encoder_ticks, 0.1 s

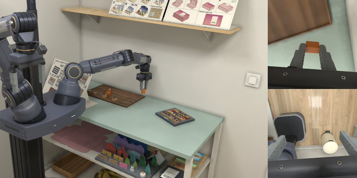R joints 12 6 3 65 -21 105 -15, 388 -401 501, 0 0 -100, 0 -100 0, 110. L joints 46 63 -73 51 60 75 60, 252 758 95, 0 0 -100, 45 89 0, 28. Torso joints 580. Base. Camera 1219 -1094 892, -46 81 -36, 86 51 5
2181,2118,2078,2785,1812,3241,1875,110,2567,2767,1214,2624,2734,2901,2727,28,580,0,0,2048

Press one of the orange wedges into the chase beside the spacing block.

2181,2117,2078,2786,1812,3241,1875,110,2513,2782,1217,2597,2717,2903,2809,18,580,0,0,2048
